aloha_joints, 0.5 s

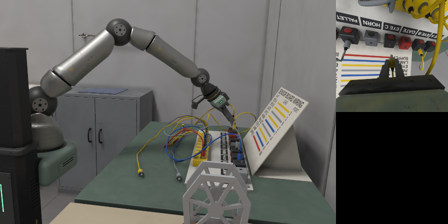R joints 58 43 -11 81 11 17 -1, 343 -681 137, 21 -60 -77, 95 32 1, 14. Torso joints 520. Base. Camera -896 -620 413, 97 16 -21, 17 -98 3
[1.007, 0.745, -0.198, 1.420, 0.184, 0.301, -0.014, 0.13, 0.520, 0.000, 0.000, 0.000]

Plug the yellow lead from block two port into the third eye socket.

[1.015, 0.834, -0.198, 1.383, 0.190, 0.234, -0.005, 0.00, 0.520, 0.000, 0.000, 0.000]
